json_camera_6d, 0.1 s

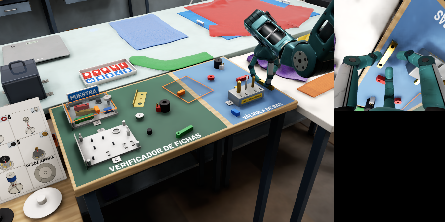R 365 -118 1106, 7 81 58, -87 33 -36, 36, tips 0 -26 153, 23 13 152, -22 13 152. Base. Camera 1479, -6 -81 -58
{"arm": {"position": [0.365, -0.118, 1.106], "rotation": [0.485, 0.482, -0.729, -0.872, 0.329, -0.362], "gripper": 0.036, "thumb": [0.000, -0.026, 0.153], "index": [0.023, 0.013, 0.152], "middle": [-0.022, 0.013, 0.152]}, "base": [0.000, 0.000, 0.000]}

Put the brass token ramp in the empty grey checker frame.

{"arm": {"position": [0.366, -0.109, 1.113], "rotation": [0.486, 0.482, -0.729, -0.872, 0.330, -0.363], "gripper": 0.033, "thumb": [0.000, -0.024, 0.152], "index": [0.022, 0.012, 0.151], "middle": [-0.020, 0.012, 0.151]}, "base": [0.000, 0.000, 0.000]}
